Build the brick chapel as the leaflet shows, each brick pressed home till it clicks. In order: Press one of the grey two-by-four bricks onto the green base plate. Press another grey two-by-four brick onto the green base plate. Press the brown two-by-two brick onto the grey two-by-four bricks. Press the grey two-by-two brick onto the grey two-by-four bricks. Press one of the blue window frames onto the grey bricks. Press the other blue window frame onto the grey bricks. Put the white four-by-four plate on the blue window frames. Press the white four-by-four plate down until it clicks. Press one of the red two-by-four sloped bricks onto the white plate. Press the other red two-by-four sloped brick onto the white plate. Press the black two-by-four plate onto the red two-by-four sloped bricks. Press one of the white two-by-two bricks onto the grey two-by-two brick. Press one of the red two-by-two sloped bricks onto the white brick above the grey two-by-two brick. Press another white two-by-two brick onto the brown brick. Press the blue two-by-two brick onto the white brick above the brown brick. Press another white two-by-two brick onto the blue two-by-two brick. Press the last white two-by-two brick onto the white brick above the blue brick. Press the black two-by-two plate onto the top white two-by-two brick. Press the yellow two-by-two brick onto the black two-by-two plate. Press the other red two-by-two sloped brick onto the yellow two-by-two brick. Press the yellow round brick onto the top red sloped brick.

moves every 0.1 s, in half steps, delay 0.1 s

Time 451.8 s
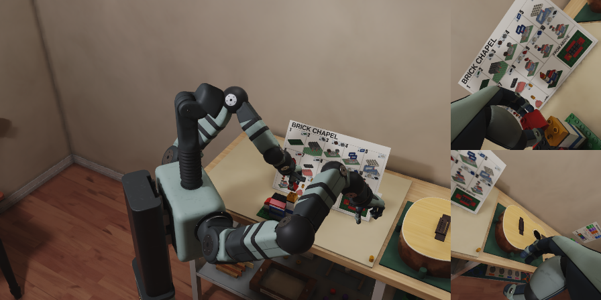C536 R601754510500600500590500544045t513511604i520568605m505568605r492534555e536706447 L560793592499600501447500415026t513481604i520443605m505443605r492465547e504701595

L500514502
L495504503
L496500501
hold
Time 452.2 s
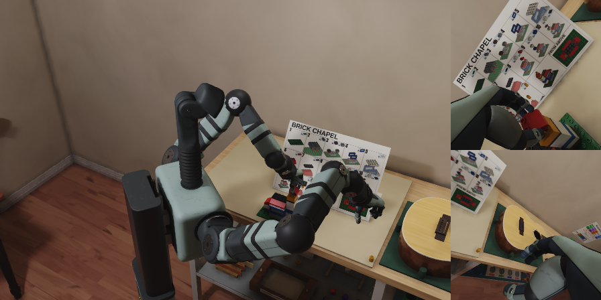C536 R601754510500600500590500544045t513511604i520568605m505568605r492534555e536706447 L560795592500600500447500415026t513481604i520443605m505443605r492465547e506702594

hold
hold
L495500503t501471489r500499499
L495500505
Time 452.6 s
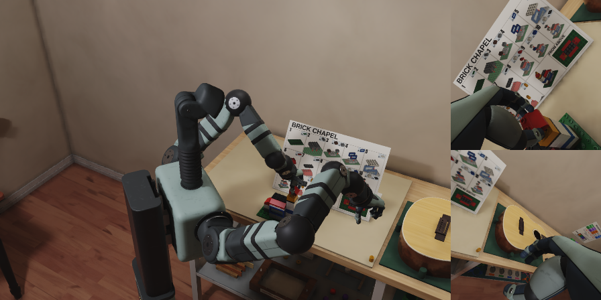C536 R601754510500600500590500544045t513511604i520568605m505568605r492534555e536706447 L560795592500600500447500415026t513481604i520443605m505443605r492464547e506702594

hold
hold
hold
L492504499499498496500
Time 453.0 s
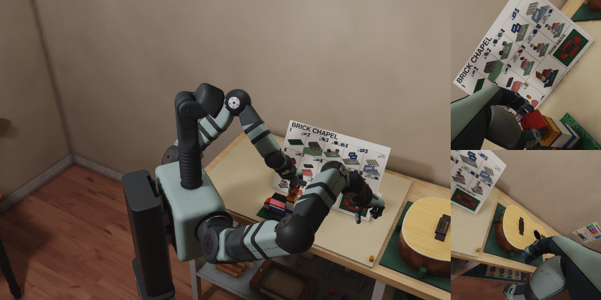C536 R601754510500600500590500544045t513511604i520568605m505568605r492534555e536706447 L560795592500600500447500415026t511481604i520443605m505443605r492464546e505702595

L488510498497496493500
L490510500497498495500
L496508501498500498500
L498506502t504471489
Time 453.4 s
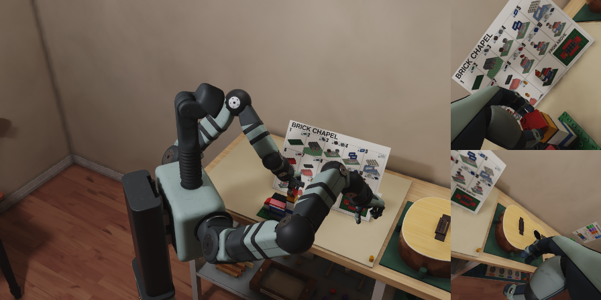C536 R601754510500600500590500544045t513511604i520568605m505568605r492534555e536706447 L558797592503600499448500414026t511481604i520443605m505442605r492464546e506702596

L498504502
hold
hold
L496506499
L496510499
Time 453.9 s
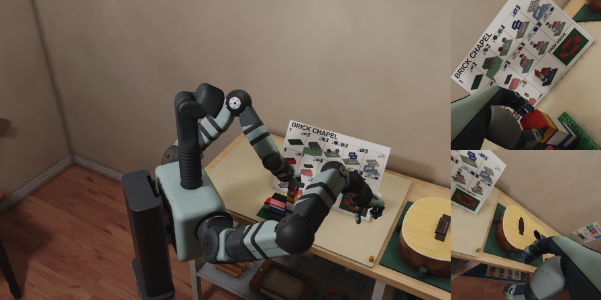C536 R601754510500600500590500544045t513511604i520568605m505568605r492534555e536706447 L558798592503600499448500414026t512481604i520443605m505443605r492464546e506703595

L496512499
L496514499
L496516499
L496516499
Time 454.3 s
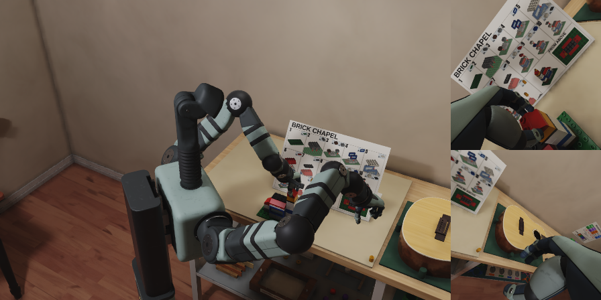C536 R601754510500600500590500544045t513511604i520568605m505568605r492534555e536706447 L558799592503600499449501414026t512481604i520443605m505442605r492464546e507703595

hold
hold
hold
Rt500499500i500501500m500499500
Rt500495501i499506501m499490496
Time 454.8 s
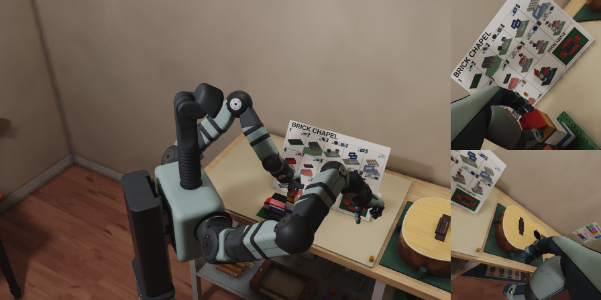C536 R600754510500600500590500544045t513511604i520568605m505568605r492534555e536706447 L558799592504600499449501414025t512480604i519443605m505442604r492464546e507703595

Rt500488501i496514501m499475482
Rt500483500i495518499m500471467
Rt500484498i495514497m501481464
Ri496507498m501493479
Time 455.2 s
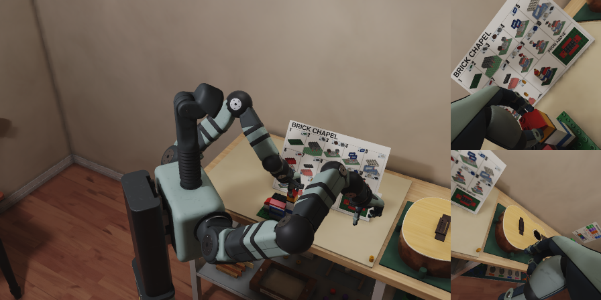C536 R600754510500600500590500544056t513494605i515587605m505538574r492534555e536706447 L558799592504600499449501414025t512480604i519443605m505442604r492464546e507703595

Rm500498492
Rm500500496
hold
hold
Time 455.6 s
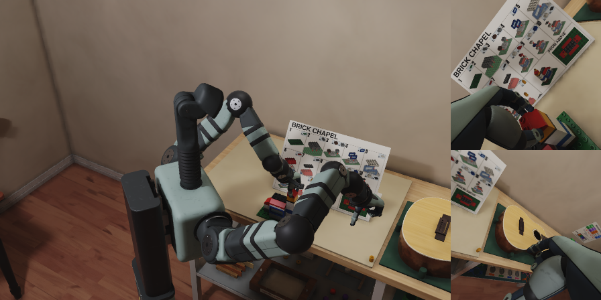C536 R600754510500600500590500544061t513489603i513589604m505537563r492534555e536706447 L558799592504600499449501414025t512480604i519443605m505442604r492464546e507703595

R506518511500496500500t500506501i500494501 L498508500500500500500t503478493i499512497m500511497
R515540520500490500500t500510501i500490501 L500500500t501492498i500504499m500504499
R526562528500484500500t500512501i500488501 L500500500t500501500i500499500m499500500
R531574533500480500500t500512500i500489500 Lm500499500
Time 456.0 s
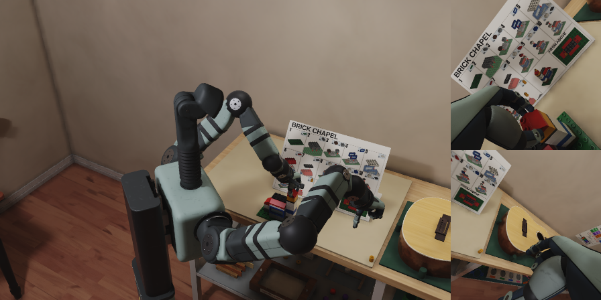C536 R604762514499600500586500551047t513499604i513579605m505537563r492534555e540709449 L559799592504600499449501414028t512482604i520442605m505442605r492464546e507703595

R531580535500478500500t500511500i500489500 Li500499500
R531582537500478498500t500511500i500489500 L496498501t501500500i500499500m500499500
R529582539500478498500t500511500i500489500 L496484501t500502500i500497500m500497500e497498508
R529580537500480498500t500509500i500495500 L495470503t500506500i500493500m500493500r500501502
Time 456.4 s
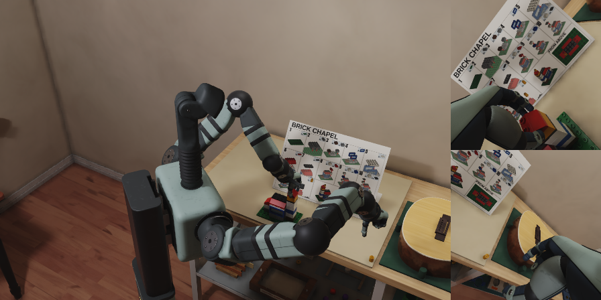C536 R612781522499600500577501564026t513512604i513565605m505537563r492534555e549716454 L559798592504600499449501414031t512484604i520440605m505440605r492464546e506703596

R531580537500480498500t500502500i500495500 L494454513500504500500t500507500i500492500m500492500r500502505
R531578537500478498500t500502500 L492442527500510500500t501505500r500502506
R529582537500478500500i500498500 L489438545500520500500r500502505
R531582537502480500500t500512498i501489498m500500498r500500499 L487440561502528502500r500501504
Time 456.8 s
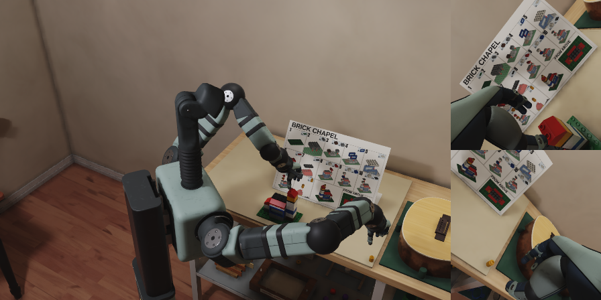C536 R619799530500600499565501576020t513516604i513561605m505537563r492534555e558725464 L558786598503600499442501419045t512490604i520432605m505432605r492466552e497696603

R529580537502480498500t500502500i500499500m500500499r499500500e535562548 L488444567502532502500r500500503
R526576530500482498500t500507499i500494499r500500499e530564545 L488444569500534502500t500499500
R513554518500490498500t500496501i499505501m500500501r500500501 L486446567500534502500
R503534507 L486444567502534500500
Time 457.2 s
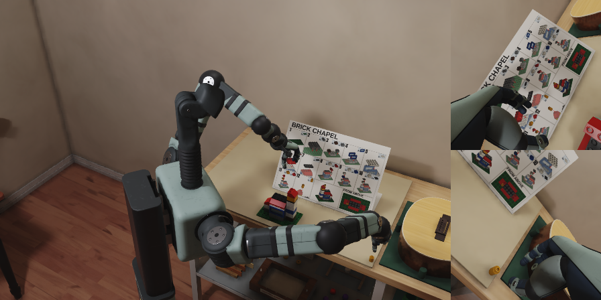C536 R625815536500600500555500583011t513522604i513556605m505537562r492534555e564736473 L555774612502600498423500436045t513490604i520432605m505432605r492466555e479694619

R498514500 L486442567502532500500
R496502499500500500500 L486444567502532502500
L488446567502534502500
L490446565502532502500
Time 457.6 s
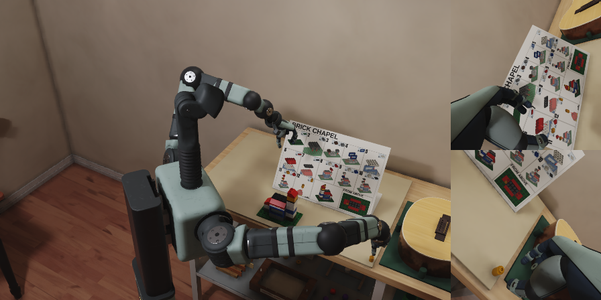C536 R625817537500600500555500584017t513518605i512560605m505537562r492534556e564738473 L553761627501600499409500458045t513489604i520432605m505432605r492466555e464697630

L492456553502526500500
R498498498 L493468535502518500500
L493482517502510500500
hold
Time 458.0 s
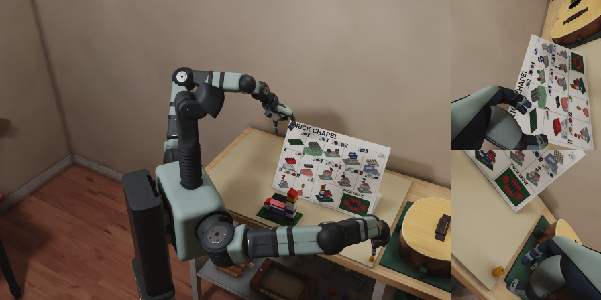C536 R625817537500600500555500584017t513518605i512560605m505537562r492534556e564738473 L552754636500600500404500472045t513489604i520432605m505432605r492466555e458699633

hold
hold
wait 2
R498498500 L499500496
hold
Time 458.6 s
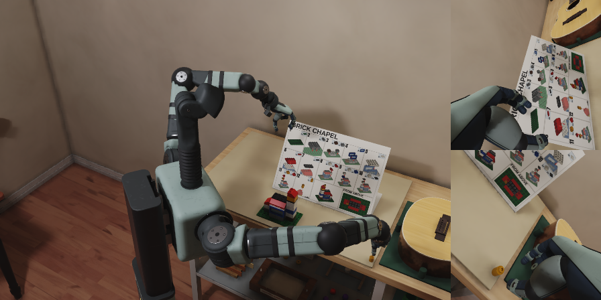C536 R625817537500600500555500584017t513518605i512560605m505537562r492534556e564738473 L552754636500600500404500472045t513489604i520432605m505432605r492466555e458699633

hold
R498498500
hold
R498500500
R497508504
R495520507
